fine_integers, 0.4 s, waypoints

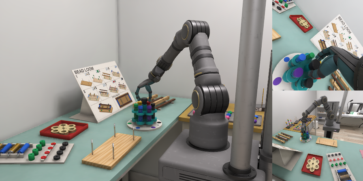R 443 -305 141, -1 -2 -100, 100 1 -1, 44, tips 12 11 105, 17 68 105, 4 67 105. Base. Camera -101 894 501, 43 -87 -23, -90 -44 -1
44330,-30515,14055,22132,22261,-335,4438,1245,1074,10462,1737,6801,10536,365,6743,10543,0,0,0

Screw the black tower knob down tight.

44218,-30656,14096,8981,30099,-49,4439,1217,1087,10458,1782,6867,10537,368,6714,10538,6,-2,-5
